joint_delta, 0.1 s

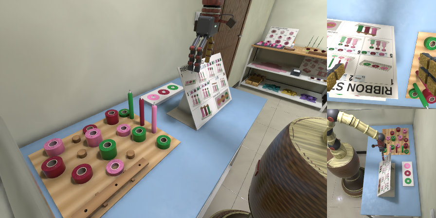R joints 15 5 24 102 0 50 -15, 520 -128 1061, 0 0 -100, 0 100 0, 132. Torso joints 243. Base. Camera 313 486 1262, 43 -71 -55, -84 -55 5

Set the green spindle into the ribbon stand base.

R501500500500501500499500 B507533496
